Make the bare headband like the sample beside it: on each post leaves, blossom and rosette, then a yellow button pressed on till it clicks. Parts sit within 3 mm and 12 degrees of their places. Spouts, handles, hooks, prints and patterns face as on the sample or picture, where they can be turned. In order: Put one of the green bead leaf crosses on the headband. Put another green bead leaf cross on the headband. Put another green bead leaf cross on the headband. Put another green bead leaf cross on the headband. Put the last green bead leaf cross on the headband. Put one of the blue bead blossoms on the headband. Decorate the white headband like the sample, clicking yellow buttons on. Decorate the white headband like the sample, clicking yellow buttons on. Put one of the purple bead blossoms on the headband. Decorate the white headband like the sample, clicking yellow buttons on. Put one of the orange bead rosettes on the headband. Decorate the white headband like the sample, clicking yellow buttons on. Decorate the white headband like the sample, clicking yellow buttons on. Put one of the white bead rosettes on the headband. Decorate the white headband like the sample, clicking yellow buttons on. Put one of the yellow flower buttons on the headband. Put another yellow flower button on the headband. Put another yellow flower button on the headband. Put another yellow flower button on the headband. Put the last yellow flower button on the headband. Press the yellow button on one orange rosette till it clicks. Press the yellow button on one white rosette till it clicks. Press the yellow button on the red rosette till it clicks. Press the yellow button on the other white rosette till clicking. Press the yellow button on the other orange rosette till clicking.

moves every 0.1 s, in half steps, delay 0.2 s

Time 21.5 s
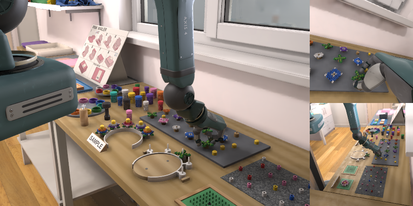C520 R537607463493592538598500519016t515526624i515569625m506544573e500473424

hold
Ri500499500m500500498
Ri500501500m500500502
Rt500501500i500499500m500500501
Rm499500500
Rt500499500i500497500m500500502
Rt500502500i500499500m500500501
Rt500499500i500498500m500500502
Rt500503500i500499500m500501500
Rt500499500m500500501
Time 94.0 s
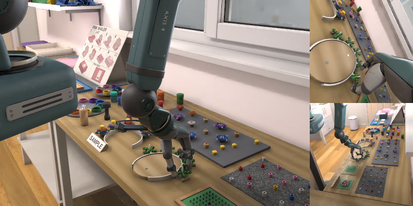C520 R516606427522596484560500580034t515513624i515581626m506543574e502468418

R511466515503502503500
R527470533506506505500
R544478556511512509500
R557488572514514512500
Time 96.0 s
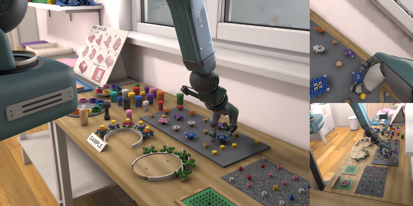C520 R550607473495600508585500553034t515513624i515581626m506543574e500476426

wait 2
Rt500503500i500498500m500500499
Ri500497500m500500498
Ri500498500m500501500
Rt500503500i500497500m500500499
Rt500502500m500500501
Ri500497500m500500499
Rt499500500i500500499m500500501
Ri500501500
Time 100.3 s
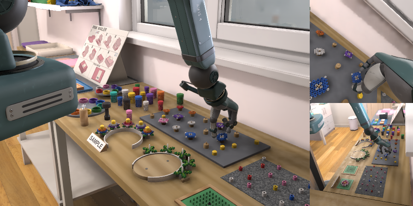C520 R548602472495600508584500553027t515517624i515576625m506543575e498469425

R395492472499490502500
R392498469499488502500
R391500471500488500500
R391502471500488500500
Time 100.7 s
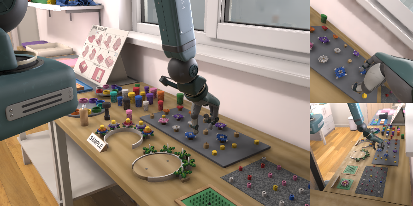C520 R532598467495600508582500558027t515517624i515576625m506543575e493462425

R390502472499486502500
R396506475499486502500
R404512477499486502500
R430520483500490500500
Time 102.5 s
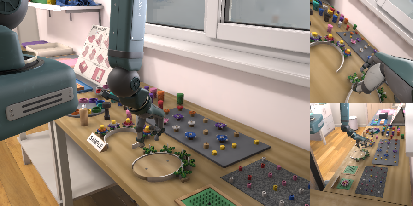C520 R495602457494600507571500571027t515517624i515576625m506543575e483462434

R555484515500508500500
R577490521500512500500
R593494526500514500500
R602496528500514500500
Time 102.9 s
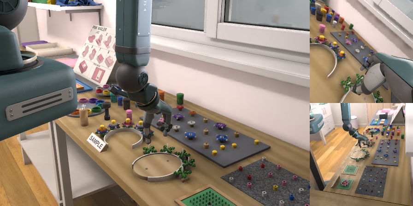C520 R502600459494600507573500568034t515513624i515580625m506543575e484460432

R605498528500514500500
R603500527500512500500
R603500527500510500500
R601500526500510500500
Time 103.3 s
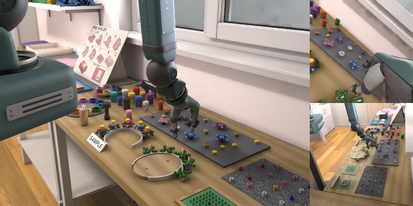C520 R523599465494600507580500560034t515513624i515581625m506543575e490461427

R597502525501510498500
R588506522501508498500
R568510516
R542512509501502498500
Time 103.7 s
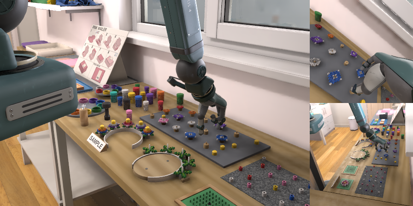C520 R543600471494600508584501555034t515513624i515581625m506543575e496466425

R519508503501502498500
hold
R501500498500500500500
hold
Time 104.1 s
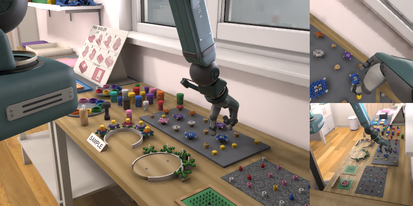C520 R550601473495600508585500553034t515513624i515581625m506543575e499471425

hold
R500500500
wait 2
R500510500
R500522500
R500528500
R500526500
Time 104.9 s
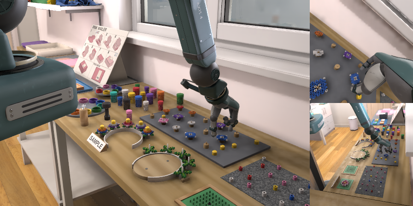C520 R550603473495600508585500553034t515513624i515581625m506543575e499472425

R500514500
hold
hold
hold
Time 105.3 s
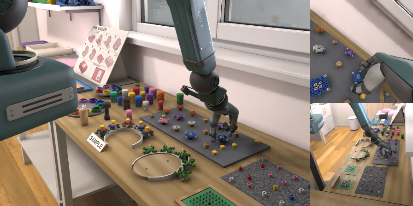C520 R550607473495600508585500553034t515513624i515581625m506543575e500476426

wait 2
R500502500498498499500t500503500i500498500m500500499
Rt500504500i500497500m500500498
R500500500498498499500t500503500i500498500m500500499
Rt500503500i500498500m500500499
Ri500498500m500500501
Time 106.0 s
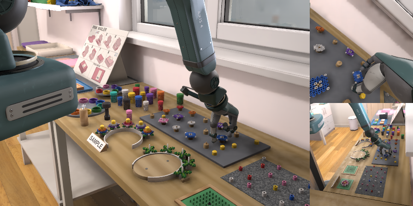C520 R550607473495600507584500554031t515515624i515579625m506543573e500476426

Rt500502500i500497500m500500499
Rm500500501
Rt500499500i500499500
Ri500501500
hold
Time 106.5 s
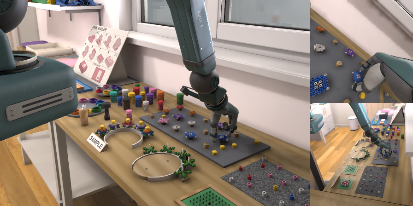C520 R550607473496600507584500554028t515517624i515576625m506543573e500476426

Rt500501500i500499500
Ri500498500m500500499
Rt500501500i500499500m500500501
Rt500502500i500499500m500500499
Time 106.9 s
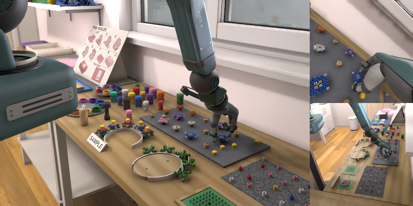C520 R550607473496600507584500554028t515517624i515576625m506543574e500476426

Ri500499500
hold
Rm500500499
Ri500498500
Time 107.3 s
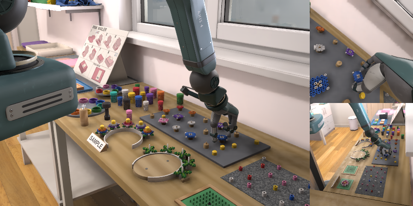C520 R550607473496600507584500554027t515518624i515576625m506543573e500476426

hold
hold
Rt500502500
hold
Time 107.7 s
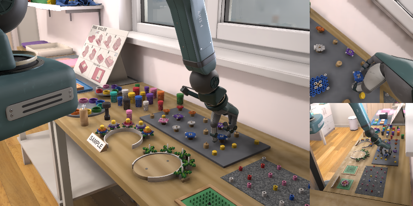C520 R550607473496600507584500554026t515518624i515575626m506543573e500476426

hold
hold
hold
hold
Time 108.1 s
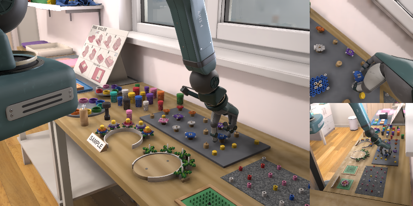C520 R550607473496600507584500554025t515519624i515575626m506543573e500476426

Rt500499500i500500501
Ri500501500
hold
hold
hold
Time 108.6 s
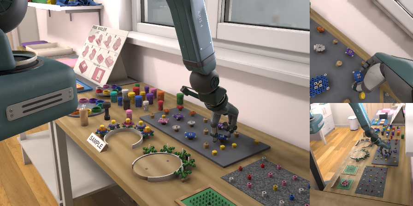C520 R550607473496600507584500554027t515518624i515575626m506543573e500476426

hold
hold
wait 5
Rt500499500
hold
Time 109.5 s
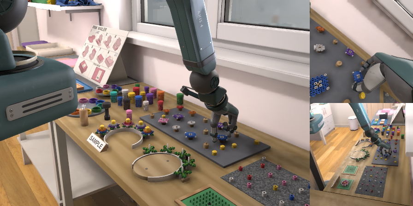C520 R550607473496600507584500554027t515518624i515576626m506543573e500476426

hold
hold
Rt500501500
hold
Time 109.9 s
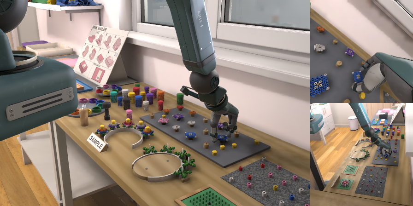C520 R550607473496600507584500554028t515517624i515576626m506543573e500476426

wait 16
R500496500
R500492500
R500488500
R500490500
R500494500
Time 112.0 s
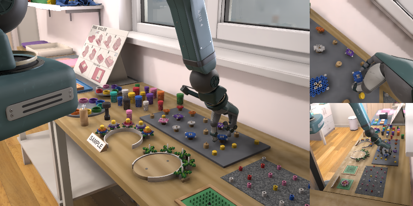C520 R550606473496600507584500554028t515517624i515576626m506543573e500475426

hold
hold
R496486499
R487472497
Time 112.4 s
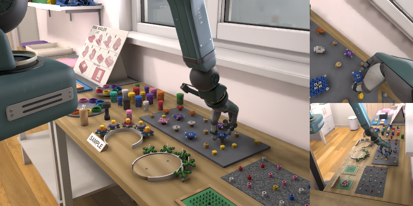C520 R550605473496600507584500554028t515517624i515576626m506543573e500474425

R459466489500496500500
R432470482500494500500
R409482475500492500500
R397492470500490500500
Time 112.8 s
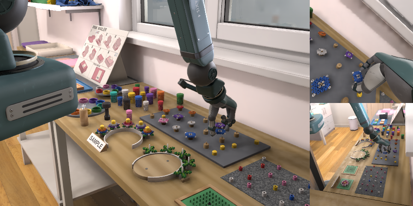C520 R547601472496600507584500555028t515517624i515576626m506543573e498469425

R392500469499490502500
R390500469499488502500
R390500469499488502500
R391502471500486500500
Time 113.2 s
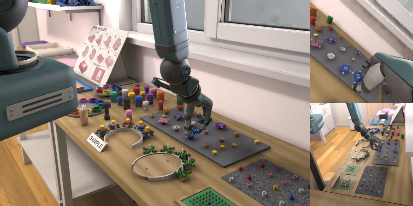C520 R527598466496600507580499560028t515517624i515576626m506543573e492461426

R396506475500486500500
R404512477499486502500
R429520482499490502500
R457524489500494500500
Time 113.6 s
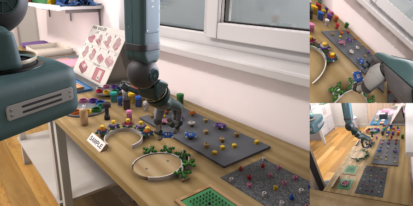C520 R505598459495600506574499568028t515517624i515576626m506543573e486458430

R481516497
hold
R499500502
hold
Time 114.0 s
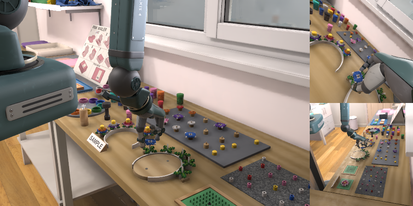C520 R495602457494600506570500571028t515517624i515576626m506543573e484462434

hold
R500500500500500500500
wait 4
R500502500
R500504500
R500506500
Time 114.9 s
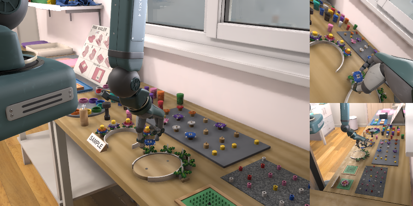C520 R495602457494600506570500571028t515517624i515576626m506543573e484462434

R500506500
R500506500
R500504500
hold
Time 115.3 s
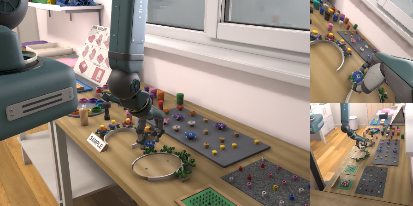C520 R495603457494600506570500571028t515517624i515576626m506543573e484463435

hold
R500506500
R500510500
R500508500502506504500
R501502498505512507500
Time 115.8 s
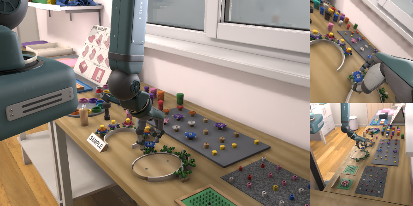C520 R495604457494600506570500571028t515517624i515576626m506543573e484464435

R503500497509518508500
R501500496512522510500
R501500496514524512500
R501500496515524510500
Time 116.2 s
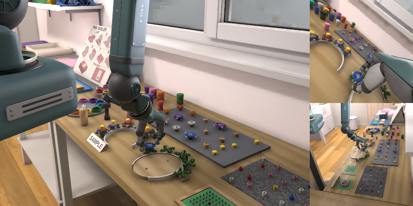C520 R495605457491599510575500566028t515517624i515576626m506543573e485466435

R501500496518524510500
R501502496518526510500
R501502496518524510500
R501500496518524510500
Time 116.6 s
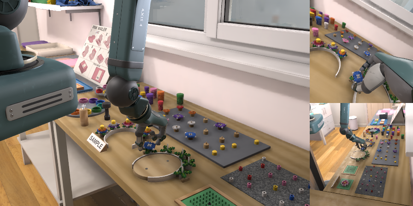C520 R495605456487596523585500552028t515517624i515576626m506543573e487468435

R501500496521524510500
R500500494522522508500
R500500494522520505500
R500500494520518507500
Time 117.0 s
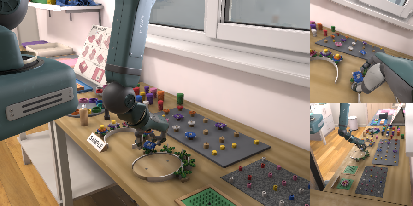C520 R495605456485591538593500536028t515517624i515576626m506543573e488472436

R500502497517514504500
R500502497512510502500
hold
R500500500502502501500
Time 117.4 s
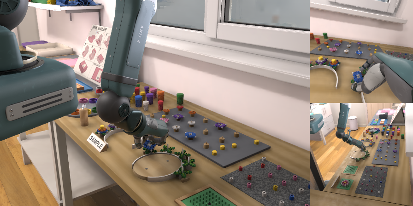C520 R495605456487584552597500524028t515517624i515576626m506543573e490477437

hold
hold
hold
hold
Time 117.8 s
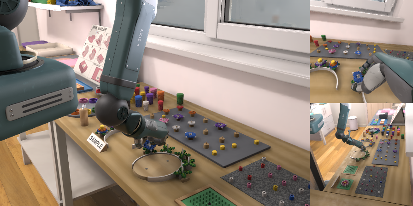C520 R495605456488583555598500522028t515517624i515576626m506543573e490478437

hold
hold
Rt500495500i500505500
Rm500500501
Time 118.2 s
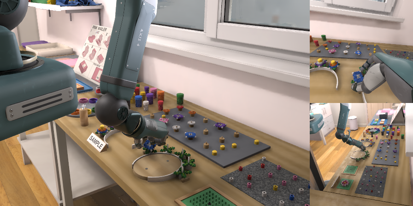C520 R495605456488583554598500522028t515517624i515576626m506543573e490478437

Rt500496500
hold
Rm500500501
hold
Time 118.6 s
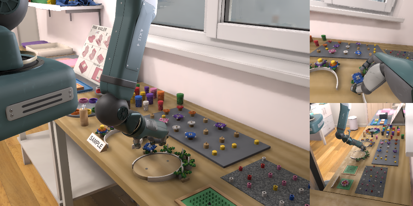C520 R495605456488583554598500522034t515513624i515580626m506543573e490478437

R500492500
R500478500
R505468512497494497500
R513468532491486492500
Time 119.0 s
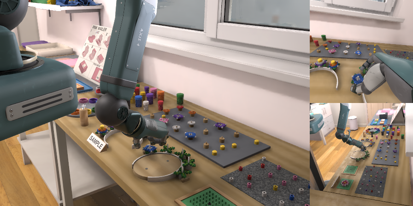C520 R495604456488583554598500522034t515513624i515581626m506543574e490478437

R520476551485478487500
R522486561482472484500
R524494565482470484500
R524496568482470484500
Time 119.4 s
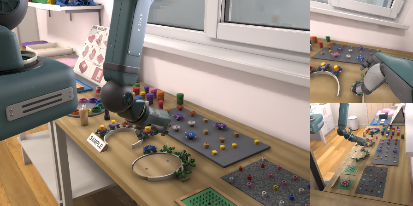C520 R497599461487587548595497531034t515513624i515581626m506543574e487469435

R526498569482470484500
R526498569480470483500
R525498566480470483500
R525496566482470484500
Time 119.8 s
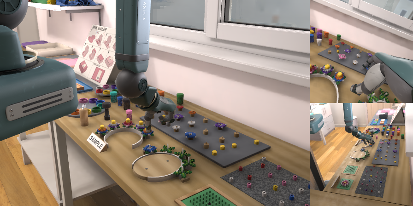C520 R502598474489594534586492550034t515513624i515581626m506543574e483464436

R524498568482470484500
R523498569483470483500
R524498568483470483500
R524498568483470483500
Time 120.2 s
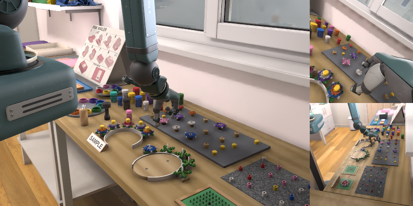C520 R508598488494598518572491569034t515513624i515581626m506543574e480464438

R524500568483470483500
R524500568484470484500
R523502569484468484500
R521506568484468484500
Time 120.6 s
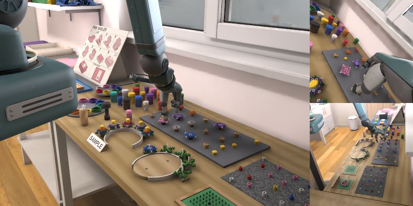C520 R513598501503600506554493584034t515513624i515581626m506543574e479468441

R519516558486472486500
R515532544491480489500
R511540527495488493500
R504536514498494496500
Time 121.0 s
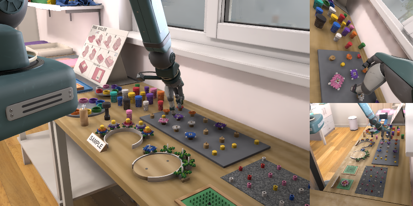C520 R518600514514599496534499594034t515513624i515581626m506543574e478475444

R500524503
hold
hold
hold
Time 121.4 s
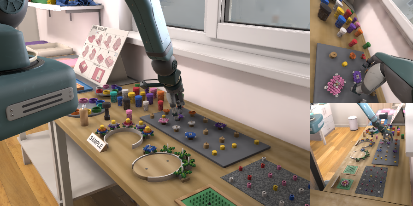C520 R519607518518598494528501596034t515513624i515581626m506543574e479483447

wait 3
Rt500503500i500498500
Ri500497500m500500498
Rt500502500i500498500m500501500
Rt500503500i500497500m500500499
Rm500500501
Ri500497500m500500499
Rt500500499i500500499m500500501
Rt500499500i500501500
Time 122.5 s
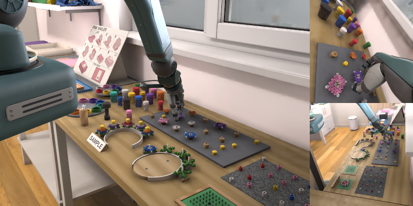C520 R519607518518598495529500596029t515517625i515577626m506544574e479484447

Ri500501500
hold
hold
Rt500502500i500499500
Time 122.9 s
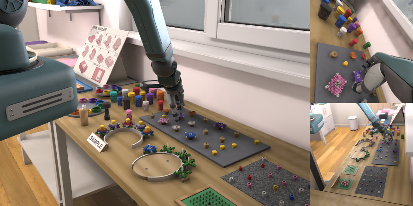C520 R519607518518598495529500596028t515517624i515577625m506544574e479484447

Rm500500499
Ri500499500m500499500
Rm500500501
Rm500500501
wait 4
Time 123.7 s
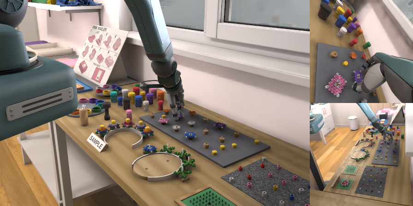C520 R519607518518598495529500596028t515517624i515576625m506543575e479484447

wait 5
Ri500499500
hold
hold
hold
hold
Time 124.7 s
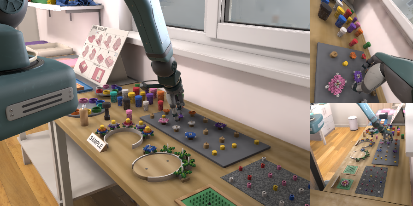C520 R519607518518598495529500596027t515517624i515576625m506543575e479484447

hold
R500496500
R500492500
R500488500
R500488500
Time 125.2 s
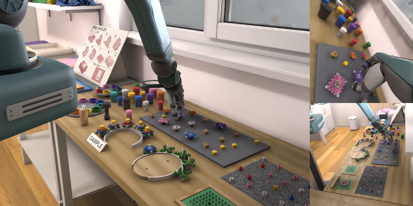C520 R519607518518598495529500596027t515517624i515576625m506543575e479483447

hold
hold
hold
R500488497
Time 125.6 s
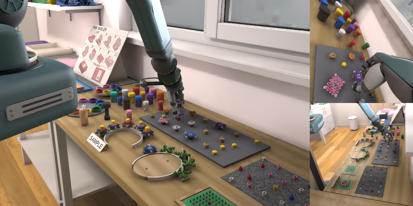C520 R519605518518598495529500596027t515517624i515576625m506543575e479482446

R498476490
R493470468500502500500
R488470443500504500500
R485478419500506500500
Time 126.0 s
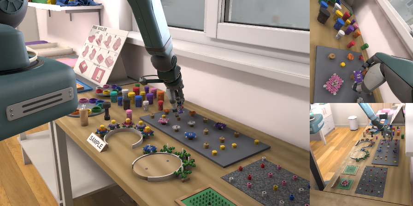C520 R519602516518598495529500596027t515517624i515576625m506543575e479479446

R484490405500508500500
R480498399500508500500
R480500399500508500500
R482500398499508502500
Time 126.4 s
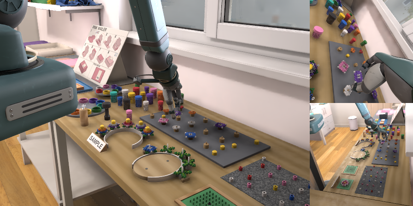C520 R516598499517598495533499594027t515517624i515576625m506543575e479468441

R483500399499508502500
R483502399499510502500
R483502399500510500500
R484508405500510500500
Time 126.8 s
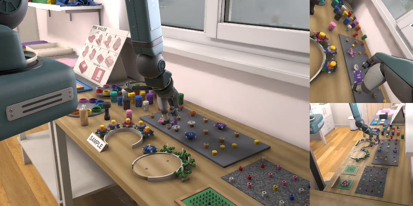C520 R511598479517598494538499592027t515517624i515576625m506543575e481461436

R486512415499510502500
R491520440
R496522465497504500500
R500516484500502500500
